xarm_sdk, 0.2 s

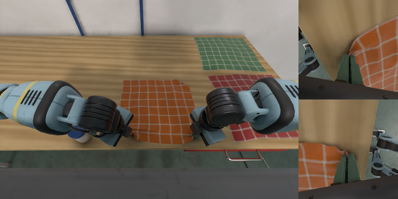R 352 -179 814, 0 1 -100, -96 -29 0, 2. L 364 87 821, 17 -14 -98, 85 -48 22, 2. Base. Head 0 55. Camera 194 0 1277, 57 0 -82, 0 -100 0
right.set_servo_cartesian([351.8, -179.3, 813.5, -179.9, 0.3, -73.4])
right.set_gripper_position(17)
left.set_servo_cartesian([363.7, 87.0, 820.7, 167.5, 2.3, 60.1])
left.set_gripper_position(15)
base.move(0.0, 0.0, 0.0)
head.move(0.0, 55.0)

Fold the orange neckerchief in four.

right.set_servo_cartesian([356.8, -179.3, 821.5, -179.9, 0.4, -73.4])
right.set_gripper_position(37)
left.set_servo_cartesian([367.9, 88.0, 826.7, 168.4, 2.8, 60.6])
left.set_gripper_position(8)
base.move(0.2, 0.0, 0.0)
